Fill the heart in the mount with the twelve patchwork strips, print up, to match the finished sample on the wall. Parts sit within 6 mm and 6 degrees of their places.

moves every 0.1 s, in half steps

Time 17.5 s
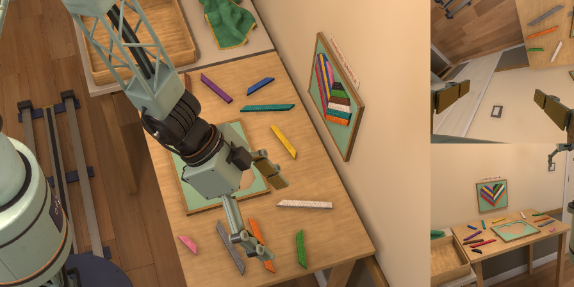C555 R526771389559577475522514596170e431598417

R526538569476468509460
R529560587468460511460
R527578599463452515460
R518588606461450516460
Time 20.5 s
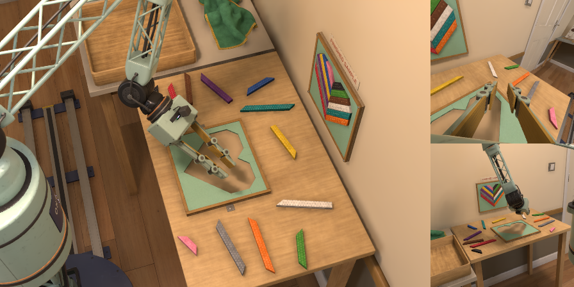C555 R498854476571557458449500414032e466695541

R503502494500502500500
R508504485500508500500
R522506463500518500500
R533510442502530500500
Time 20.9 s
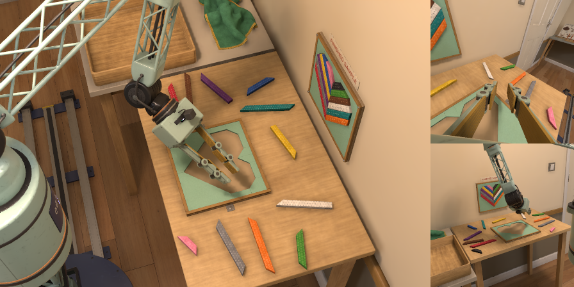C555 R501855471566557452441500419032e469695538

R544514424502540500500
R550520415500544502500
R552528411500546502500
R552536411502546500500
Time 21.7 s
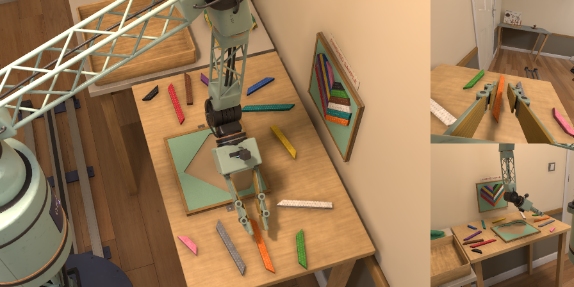C555 R521870436524558422405499470032e498702502

R514516472502512498500
R508506489502504498500
R503500496
R502500500
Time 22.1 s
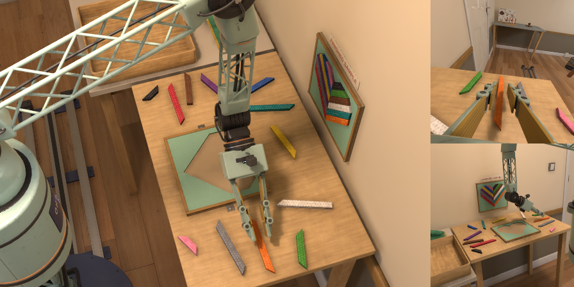C555 R522872433520558421403500475032e501704497

hold
hold
hold
hold
hold
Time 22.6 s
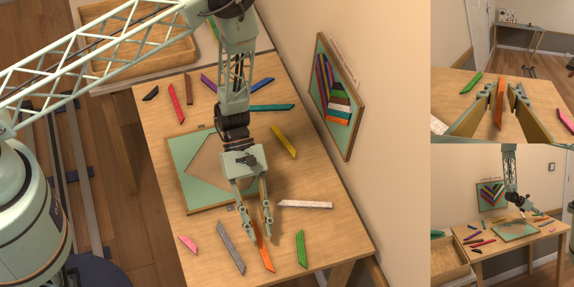C555 R522871433521558421403500474032e501704498

R500510498
R503520494
R503528490498498500500
R503528490
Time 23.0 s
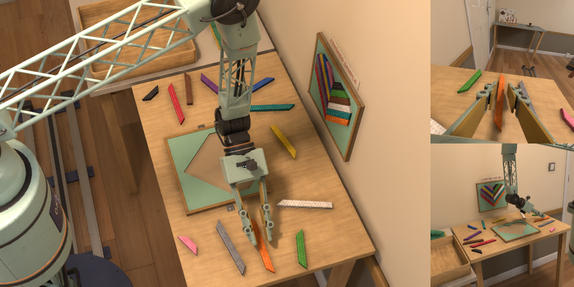C555 R523876431521558421404499474032e502708497

R503524494
R502516498
R500508500
R500504500
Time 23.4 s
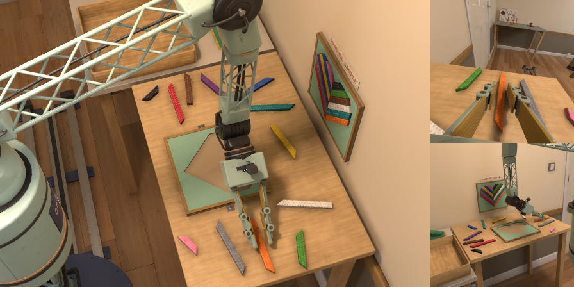C555 R523879431522557421404500473032e504712497

hold
hold
hold
R500500500500500498468
hold
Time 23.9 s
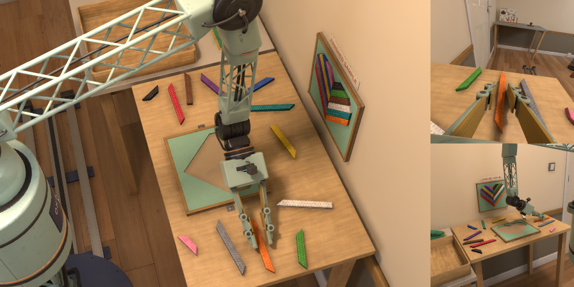C555 R523879431522557421404500473032e504712497

R500500500500500500500
hold
hold
hold
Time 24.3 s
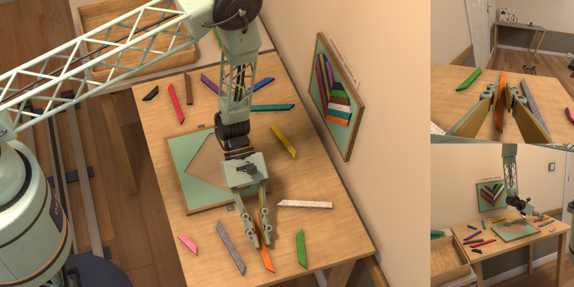C555 R523879431522557421404500473020e504712497

R500494502
R498484502
R495472505500498500500
R490462515500494500500
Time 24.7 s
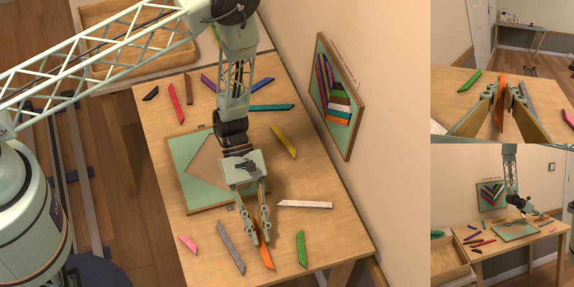C555 R523875432523558422404501472019e503709497

R477458533500486500500
R459460554500478502500
R449468571498470500500
R443480580498466500500
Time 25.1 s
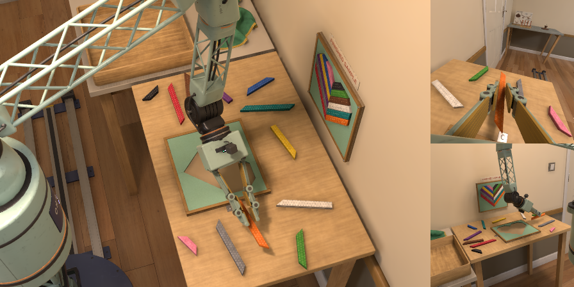C555 R513867445538558428412501453019e494700509

R439490584498464502500
R438498586500464502500
R438504586500464502500
R439510584502466502500
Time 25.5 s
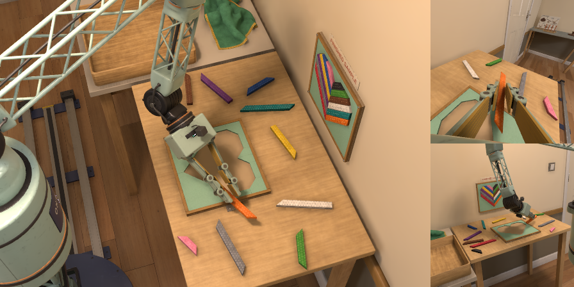C555 R500867464557558442428500431019e478703532

R441514582502466502500
R443516580502466502500
R451518571500468502500
R461514555500476502500
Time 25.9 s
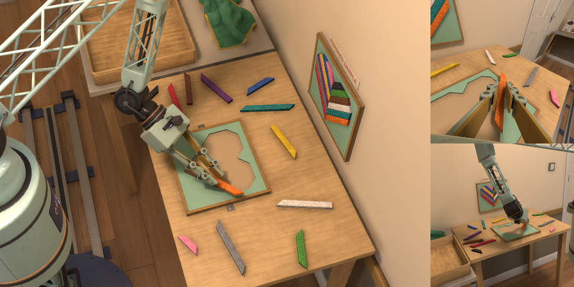C555 R489870480569559457447500415019e461710550

R476508537502484502500
R487504518502492502500
R497502508
R502502502500498500500
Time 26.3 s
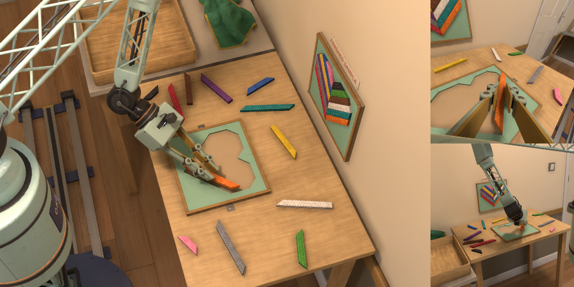C555 R486870484570560461452500412019e455712555

hold
R500500500
hold
hold
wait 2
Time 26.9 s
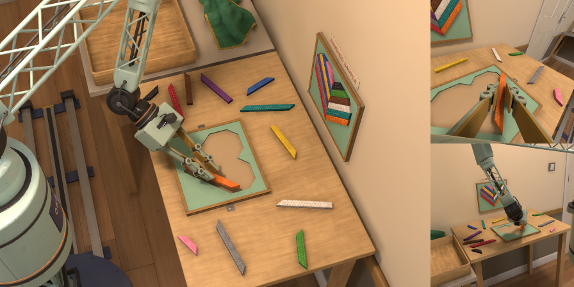C555 R486871484571560462452500412019e455712555

R500508500
R500516500
R500520500502500500500
R500518500
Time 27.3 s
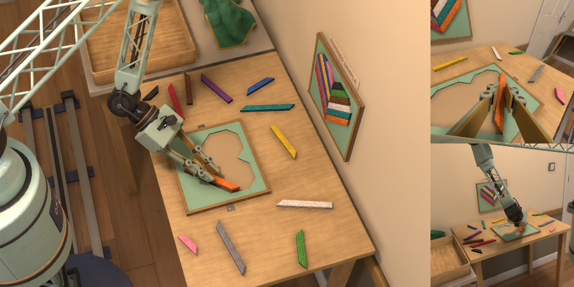C555 R486873484571560462452501412019e456716556

R498516498
R498512498500500502500
R498506498
R501502496
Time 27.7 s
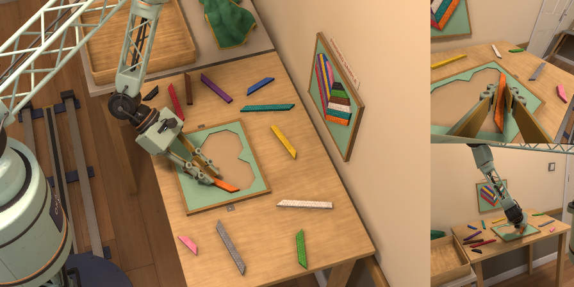C555 R486876484570560462452500412019e457718556

R501504496498500498500
R498506498497500495500
hold
R498502498498500498500
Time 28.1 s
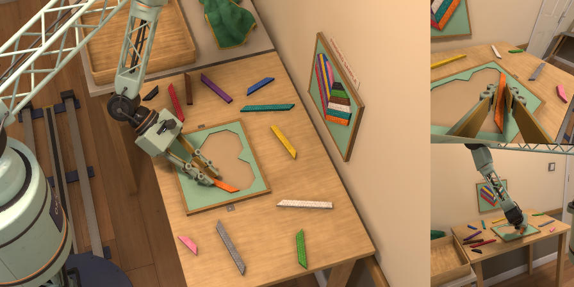C555 R486877483571558461452500412019e456721557

hold
hold
R500500500
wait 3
R500500500500500500512
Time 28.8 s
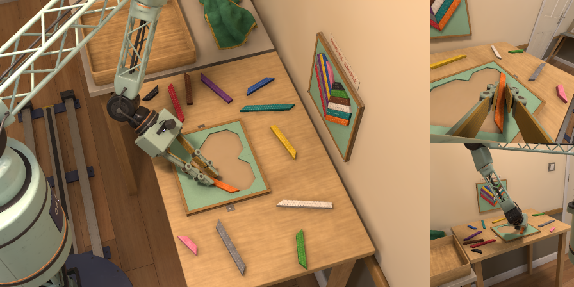C555 R486877483572558461452500412019e455721557

hold
hold
hold
hold
hold
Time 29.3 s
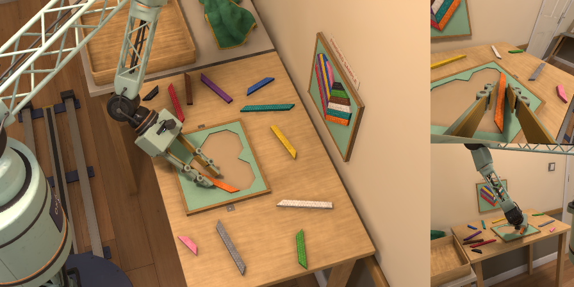C555 R486877483572558461452500412032e455721557

R500496500
R500490498
R500480500
R499470508
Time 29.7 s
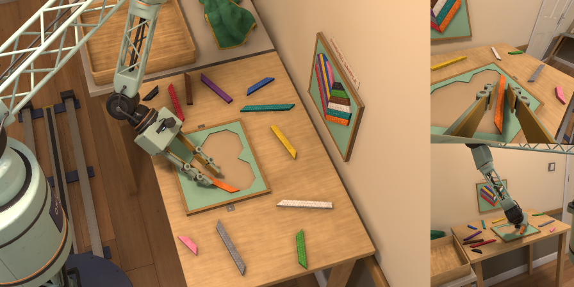C555 R486874483572558461452500412032e455719557

R497466520500496500500
R497470536500490500500
R498478550500486498500
R497486558498482498500
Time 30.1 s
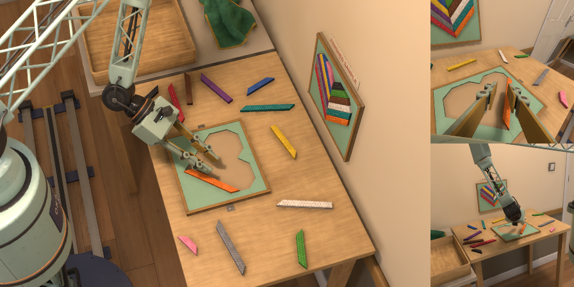C555 R485868492575558467459501409032e450711559

R495492558498478500500
R493496558500476500500
R491496557502472498500
R491496557500470498500
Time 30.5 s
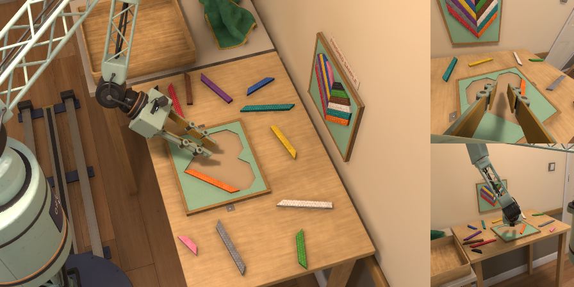C555 R484867505580558481477500403032e443711563

R489498557500468500500
R489498557502464500500
R488498555502462500500
R486500552502460500500
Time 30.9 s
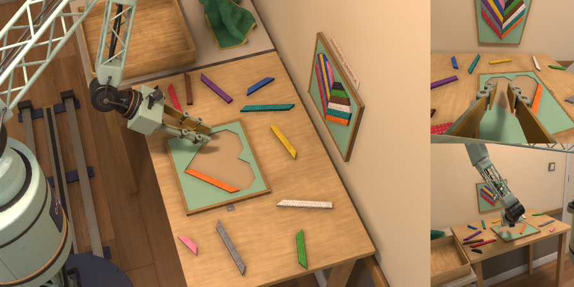C555 R481866517582558501502499400032e441713565

R484502552502456500500
R486502550502454498500
R484502550502450498500
R480504550504448501500
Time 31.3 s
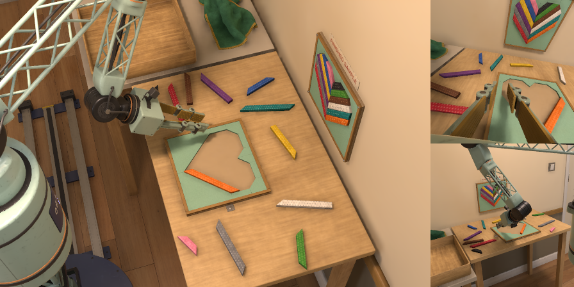C555 R477866528577558526534498406032e447719562

R480506550504446501500
R478508549504442501500
R477508547506438503500
R477508543506436503500
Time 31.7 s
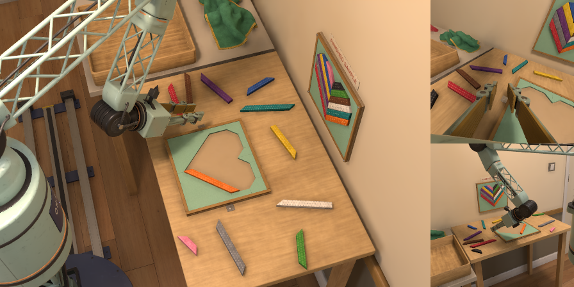C555 R473868539562558553567497425032e465724550

R477508543506434503500
R475508543505432505500
R474508540505430507500
R470506540505426507500
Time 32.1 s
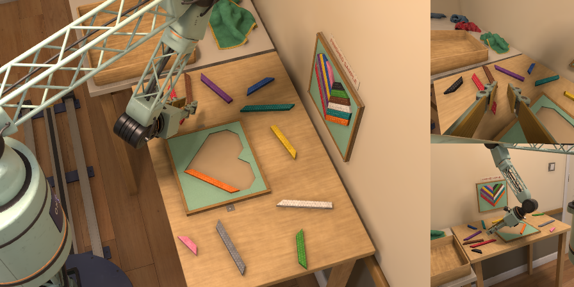C555 R467870549533558574592497461032e487721527

R468508538503422507500
R469506534501420508500
R471506528501424508500
R479504519499438506500
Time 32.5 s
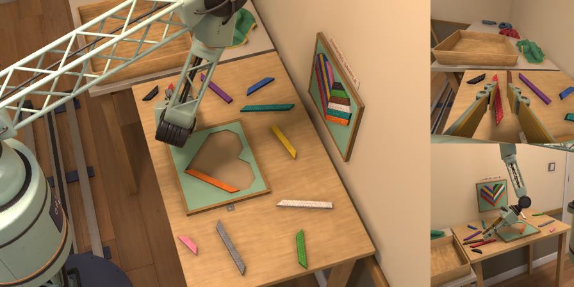C555 R460871557493557582599497511032e498712507

R486502512497454506500
R491500509497470504500
R497500504497484504500
hold
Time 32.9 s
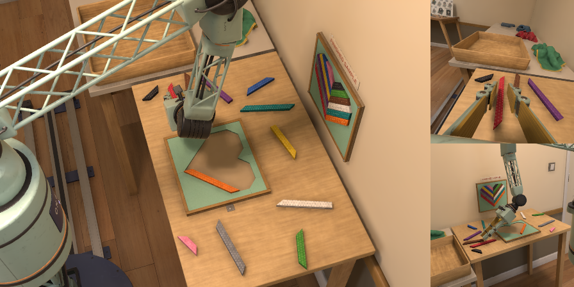C555 R459871559477558578596500529032e499707504

hold
hold
hold
hold
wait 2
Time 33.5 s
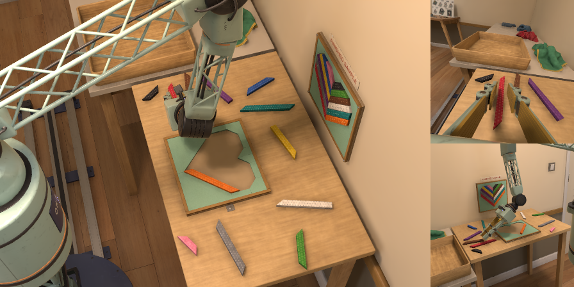C555 R459871558476558578596500529032e499707504

R500510502
R499522506
R497530510502498500500
R497528510
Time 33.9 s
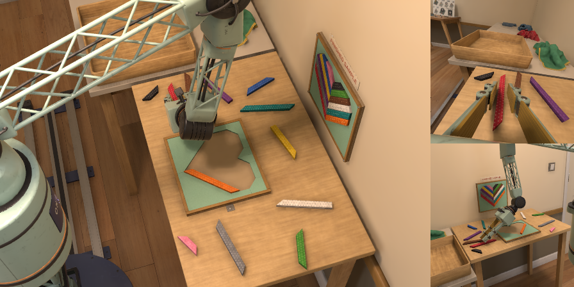C555 R458876560475557578595500530032e499711505

R497522508
R499516504
R500508500
R500504500
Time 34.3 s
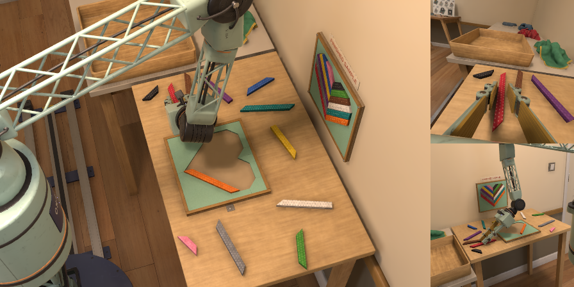C555 R458879561475557578595500530032e499715506

hold
hold
hold
R500500500500500498468
R500500500
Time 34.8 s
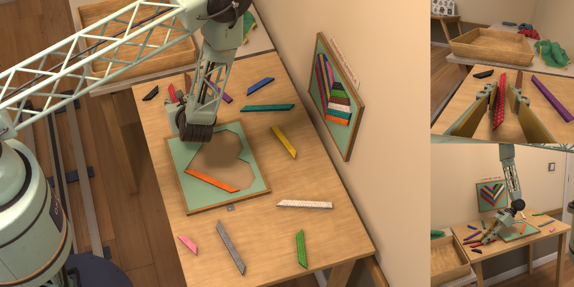C555 R458879561476557578595499530032e499715506

R500500500500500500500
hold
R500500500
hold
R500498500
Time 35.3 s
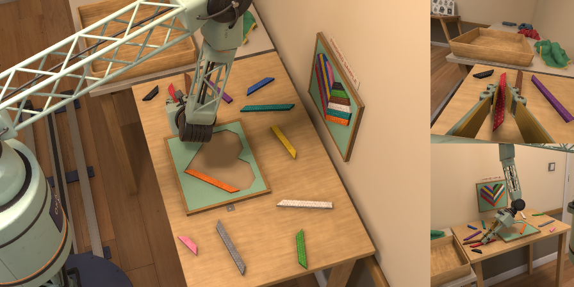C555 R458879561476557578595499530019e499715506

R500490500
R500478498
R504466488498506500500
R512458474498512500500
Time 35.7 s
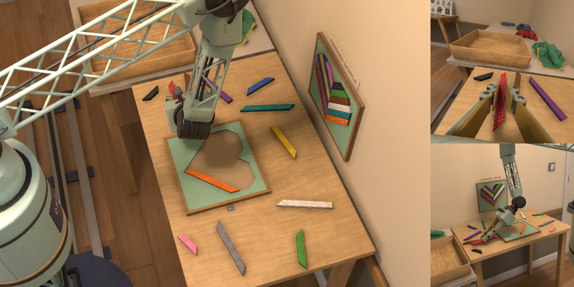C555 R459874559479558578596499527019e499710505

R522456447498522500500
R532458424500534500500
R539470407500540502500
R543486401498544500500
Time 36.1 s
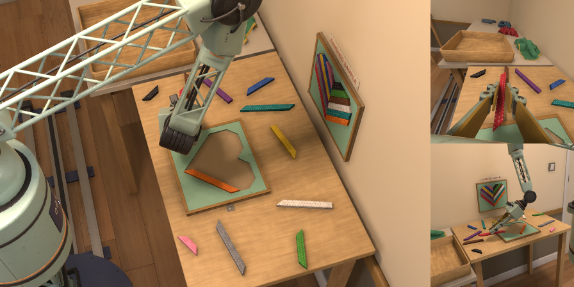C555 R466866542499560580600500501019e504704493

R544500399498546502500
R544506399496548499500
R542514401496546499500
R538518409496544499500
